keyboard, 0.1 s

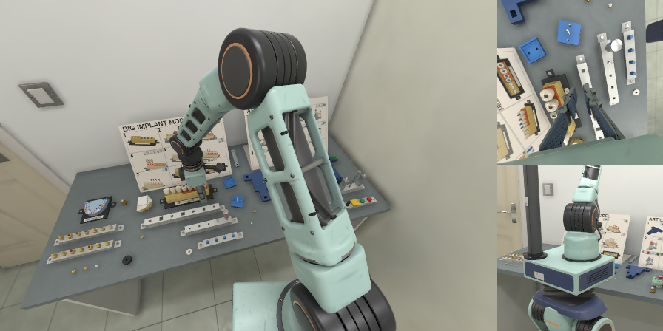R -178 643 424, -1 100 1, 26 1 -97, 17. Base. Camera 741, 0 74 67, 100 0 0

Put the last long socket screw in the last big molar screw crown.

> d12 f5 s15
